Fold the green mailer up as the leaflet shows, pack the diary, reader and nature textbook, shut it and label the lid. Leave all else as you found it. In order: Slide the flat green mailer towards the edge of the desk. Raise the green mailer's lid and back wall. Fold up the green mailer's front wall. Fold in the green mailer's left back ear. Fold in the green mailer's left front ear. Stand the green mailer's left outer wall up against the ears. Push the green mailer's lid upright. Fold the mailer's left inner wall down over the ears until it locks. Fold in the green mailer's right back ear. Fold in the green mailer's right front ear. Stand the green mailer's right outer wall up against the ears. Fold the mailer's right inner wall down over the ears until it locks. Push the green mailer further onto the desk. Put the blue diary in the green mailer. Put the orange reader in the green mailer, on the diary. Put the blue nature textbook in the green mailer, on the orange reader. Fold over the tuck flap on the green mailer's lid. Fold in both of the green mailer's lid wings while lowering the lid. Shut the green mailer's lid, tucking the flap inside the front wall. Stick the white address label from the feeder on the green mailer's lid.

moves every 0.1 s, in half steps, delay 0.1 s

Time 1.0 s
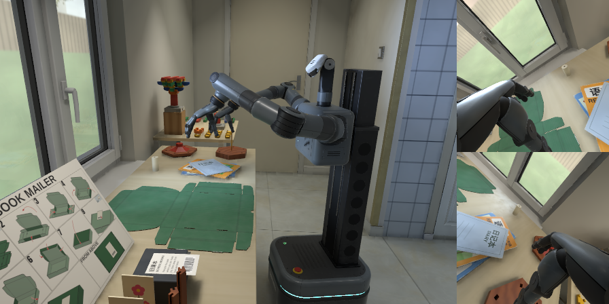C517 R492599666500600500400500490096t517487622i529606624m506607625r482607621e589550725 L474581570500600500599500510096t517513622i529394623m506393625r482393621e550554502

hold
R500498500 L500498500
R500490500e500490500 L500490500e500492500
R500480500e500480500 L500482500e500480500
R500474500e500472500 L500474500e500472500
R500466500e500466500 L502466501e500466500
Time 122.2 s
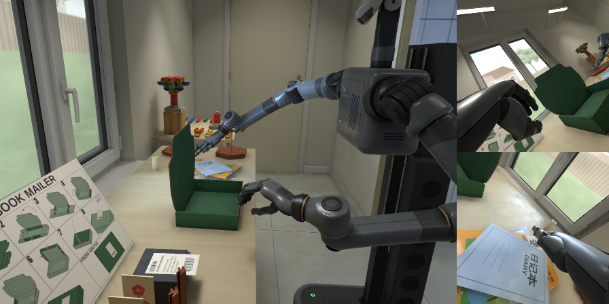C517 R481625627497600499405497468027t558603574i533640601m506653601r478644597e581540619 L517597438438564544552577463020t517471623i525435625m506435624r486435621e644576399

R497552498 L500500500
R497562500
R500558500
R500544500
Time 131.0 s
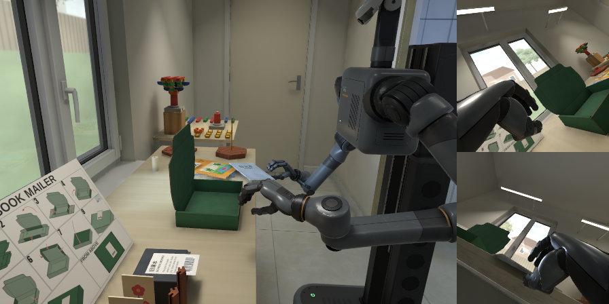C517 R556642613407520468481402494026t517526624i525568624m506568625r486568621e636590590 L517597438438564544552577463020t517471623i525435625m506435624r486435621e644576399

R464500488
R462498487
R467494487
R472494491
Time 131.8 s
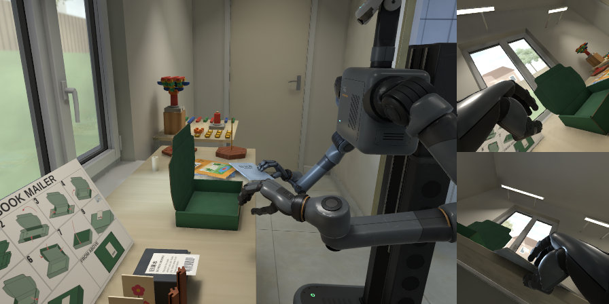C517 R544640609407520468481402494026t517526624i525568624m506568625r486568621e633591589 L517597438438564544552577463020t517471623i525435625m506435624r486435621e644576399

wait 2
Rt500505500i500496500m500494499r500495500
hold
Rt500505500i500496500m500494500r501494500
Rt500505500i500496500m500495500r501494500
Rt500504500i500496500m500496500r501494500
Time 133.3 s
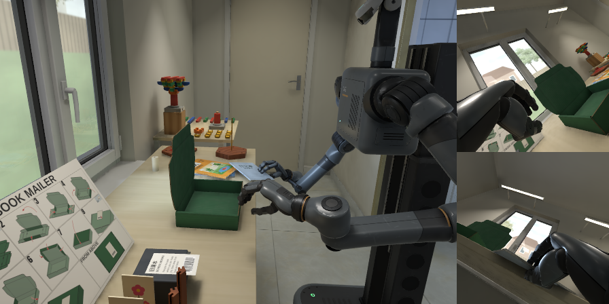C517 R545640609407520468481402494007t517534624i524556625m506559625r486559621e633591589 L517597438438564544552577463020t517471623i525435625m506435624r486435621e644576399

Rt505536481i498480490m500488495r500495498
Rt505533482m500488494r500494498
Ri498479490
hold
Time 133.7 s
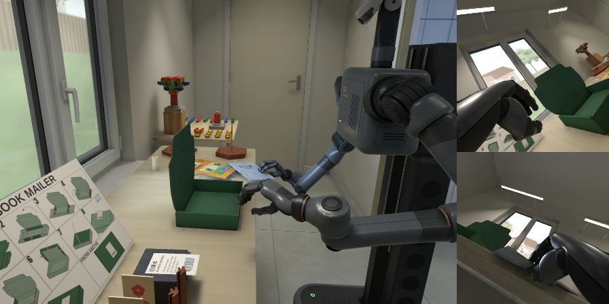C517 R545640609407519468482402494000t517541622i524556624m506559624r486559621e633591589 L518597438438564544552577463020t517471623i525435625m506435624r486435621e644576399

hold
R500504500500498497500
hold
hold
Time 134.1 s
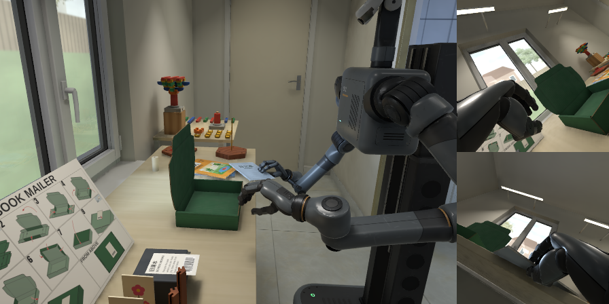C517 R545640609407518467483402494000t517541622i524556624m506559624r486559621e632591589 L517597438438564544552577463020t517471623i525435625m506435624r486435621e644576399

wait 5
R500490500
R500476500500500497500
R504458501498500499500
R510444503498500503500
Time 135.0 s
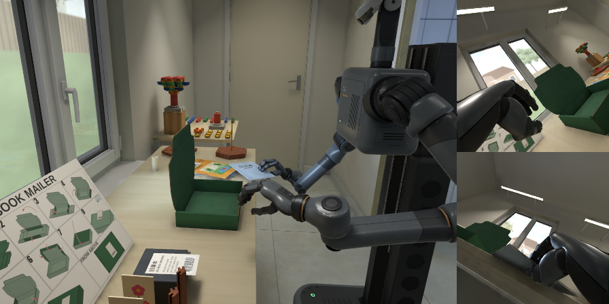C517 R545638609407519467482402494000t517541622i524556624m506557624r486558620e635590589 L517597438438564544552577463020t517471623i525435625m506435624r486435621e644576399

R520434507498500506500t505530484r500495498
R523430510498500509500
R522438507497500510500
R516452505497500508500i498477488
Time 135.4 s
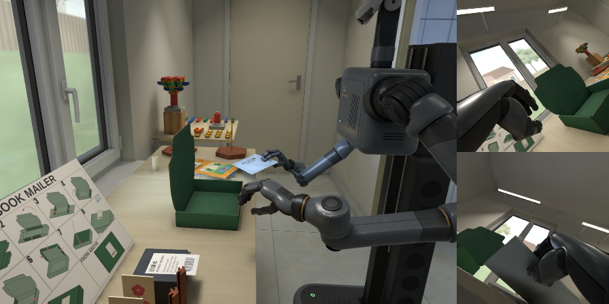C517 R548624611407515467486401496000t517543622i524557625m506557624r487557620e647585590 L517597438438564544552577463020t517471623i525435625m506435624r486435621e644576399

R508474503
hold
R500500500
hold
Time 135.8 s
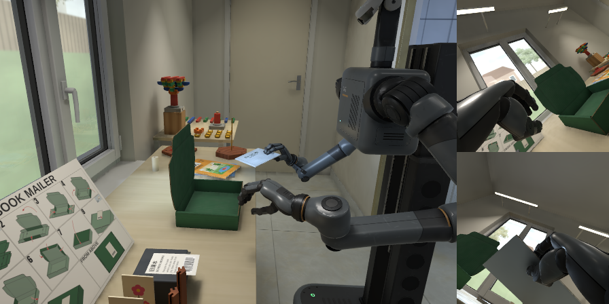C517 R550617611406512467489401497000t517543622i524557625m506557624r487556620e651583590 L517597438438564544552577463020t517471623i525435625m506435624r486435621e644576399

R498500496500500503500
R491498478501506506500
R483498460500516510500t505528486
R473496437499524514500
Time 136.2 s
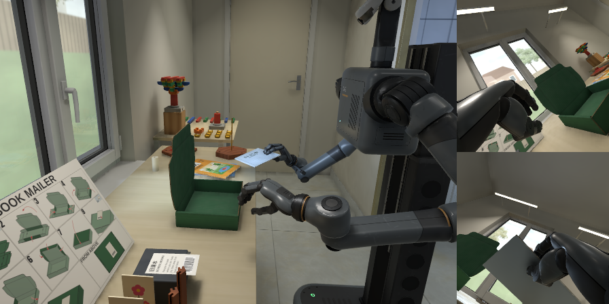C517 R549617609406510469491400497000t517543622i524557625m506557624r487556620e651584589 L517597438438564544552577463020t517471623i525435625m506435624r486435621e644576399

R466494419500528517500e508530426
R462492411499532514500e504528415
R460492407499534512500e500526407
R458490406497534508500e498518423
